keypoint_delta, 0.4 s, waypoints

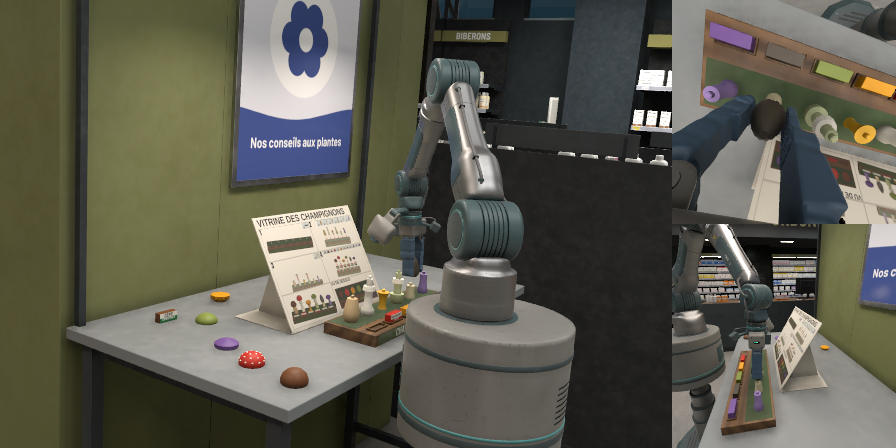R 238 460 1936, 6 100 -4, -55 0 -83, 37. Base. Camera 569, 1 17 98, 100 -7 0

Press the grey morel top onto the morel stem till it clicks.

R500512500495500493505501510 B500499500
